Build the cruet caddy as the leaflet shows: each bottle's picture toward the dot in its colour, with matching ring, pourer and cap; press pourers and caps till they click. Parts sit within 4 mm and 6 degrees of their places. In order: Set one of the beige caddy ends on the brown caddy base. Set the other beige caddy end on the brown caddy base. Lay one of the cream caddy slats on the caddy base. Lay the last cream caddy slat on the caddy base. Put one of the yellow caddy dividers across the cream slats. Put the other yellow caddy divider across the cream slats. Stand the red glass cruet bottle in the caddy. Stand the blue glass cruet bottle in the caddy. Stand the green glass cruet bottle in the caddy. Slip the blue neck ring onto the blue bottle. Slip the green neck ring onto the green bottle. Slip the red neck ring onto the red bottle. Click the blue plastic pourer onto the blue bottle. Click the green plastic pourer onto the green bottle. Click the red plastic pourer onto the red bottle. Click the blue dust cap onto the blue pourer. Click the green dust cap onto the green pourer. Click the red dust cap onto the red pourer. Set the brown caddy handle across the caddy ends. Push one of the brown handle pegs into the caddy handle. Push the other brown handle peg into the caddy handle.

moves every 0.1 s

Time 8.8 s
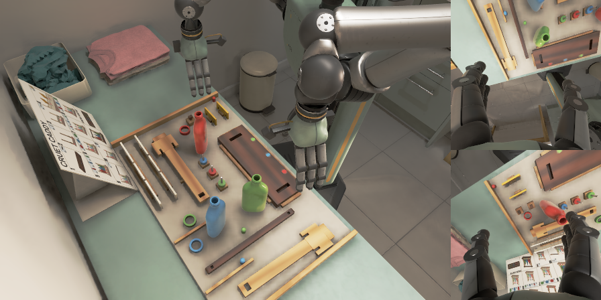C554 R476675449500600501524501403126t500425645i523574647m500574647r477574647e499602520 L540655355500600500476500597126t500576645i523426647m500426647r477426647e612588380

R501499501 L501499501
R501498501 L501498502
R501495502e500496499 L501495502e498495499
R501491502e499492500 L501490501e498491499
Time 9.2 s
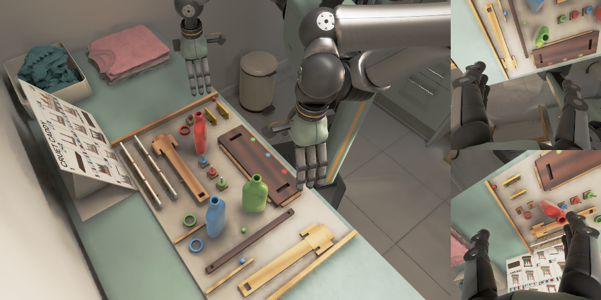C554 R476674449500600501524501403126t500425645i523574647m500574647r477574647e499601519 L540654355500600500476499597126t500576645i523426647m500426647r477426647e612588380

R501487502e499487499 L501486501e498487499
R501483501e500484498 L501482502e498483499
R501478501e500480498 L501478502e498480500
R501475501e501479498 L501475501e497478502
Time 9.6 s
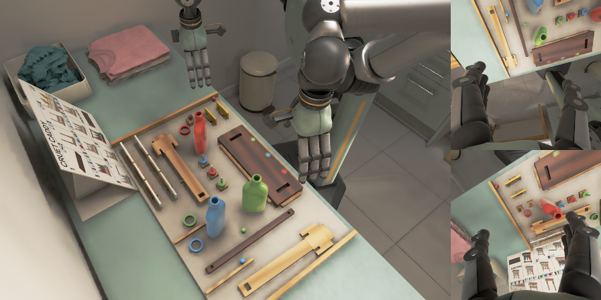C554 R476665449500600501524501403126t500425645i523574647m500574647r477574647e499594519 L540645355500600500476500597126t500576645i523426647m500426647r477426647e612580380

R501475502e502478498 L501474501e497477502
R501476502e501479498 L501476502e497478501
R501478501e500480498 L501479502e498479500
R501479501e500480498 L500479501e498479499
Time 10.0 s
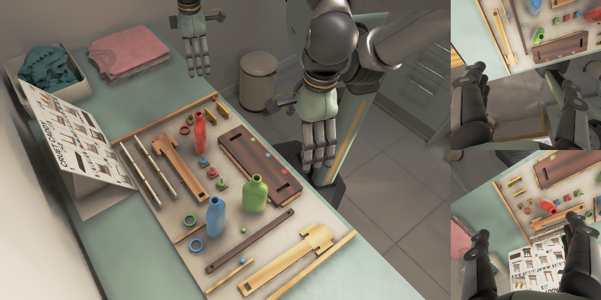C554 R476655449500600501524501403126t500425645i523574647m500574647r477574647e500585519 L540635355500600500476500597126t500576645i523426647m500426647r477426647e612571381

R501479501e500480499 L501478501e498479499
R501479501e500480499 L501478501e498479499
R501480502e500480499 L501479502e499480498
R501479502e500480499 L501479502e498480499
